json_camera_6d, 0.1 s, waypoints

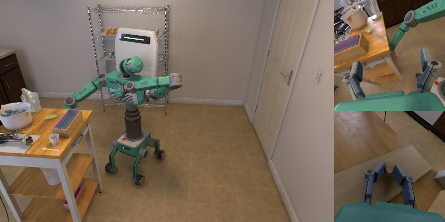R -1021 401 1973, -65 74 -18, -64 -39 67, 22. L -461 -113 1823, -91 30 28, 15 -39 91, 116. Base. Camera 1372, 0 -86 -50
{"right": {"position": [-1.021, 0.401, 1.973], "rotation": [-0.421, -0.547, -0.724, -0.637, -0.389, 0.665], "gripper": 0.022}, "left": {"position": [-0.461, -0.113, 1.823], "rotation": [-0.384, -0.871, -0.307, 0.148, -0.387, 0.910], "gripper": 0.116}, "base": [0.000, 0.000, 0.000]}

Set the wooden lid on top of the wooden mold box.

{"right": {"position": [-1.017, 0.384, 1.963], "rotation": [-0.415, -0.541, -0.731, -0.647, -0.390, 0.656], "gripper": 0.001}, "left": {"position": [-0.461, -0.114, 1.823], "rotation": [-0.384, -0.871, -0.307, 0.148, -0.386, 0.911], "gripper": 0.116}, "base": [0.000, 0.000, 0.000]}
